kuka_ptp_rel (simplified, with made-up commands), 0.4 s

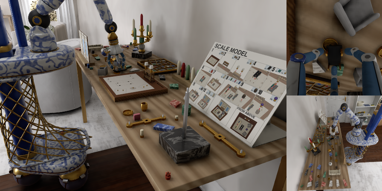R joints 14 40 4 120 -6 13 -89, 469 -84 796, 14 2 -99, 11 99 3, 63, tips 0 -40 146, 34 20 146, -34 20 146. Torso joints 537. Base. Camera 56 -1485 1231, 35 84 -40, 92 -39 0

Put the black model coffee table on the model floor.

PTP_REL {A1 -0.30, A2 1.68, A3 -0.32, A4 -0.39, A5 -0.06, A6 -1.31, A7 0.08}
GRIP(63.0)
